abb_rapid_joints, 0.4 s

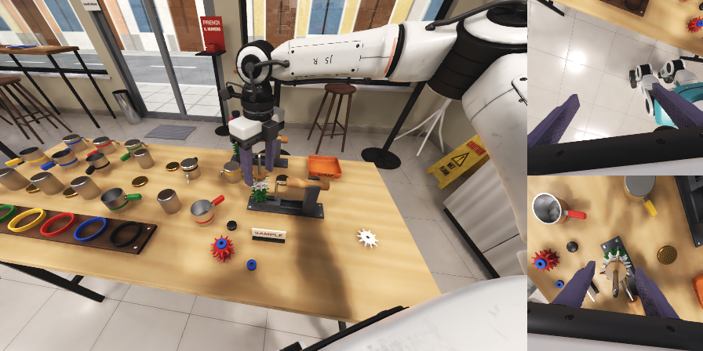R joints 115 28 -110 88 -67 84 28, 492 -131 988, 0 0 -100, 47 -88 0, 69. L joints 21 141 12 102 -32 107 -163, 255 360 1240, 0 0 -100, 0 -100 0, 128. Torso joints 334. Base. Head -19 42. Camera 149 -27 1309, 70 -24 -67, -32 -95 0
T_ROB_R: MoveAbsJ [115.2,27.7,-109.8,88.5,-67.3,83.6,27.5], vmax, fine, tool0;
T_ROB_R: g_MoveTo 68.6;
T_ROB_L: MoveAbsJ [20.5,140.9,11.6,102.0,-32.1,107.5,-162.6], vmax, fine, tool0;
T_ROB_L: g_MoveTo 128.0;
Set_torso [333.5];
Set_base [0.0,0.0,0.0];
Set_head [-18.8,42.4];

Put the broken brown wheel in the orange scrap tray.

T_ROB_R: g_MoveTo 44.6;
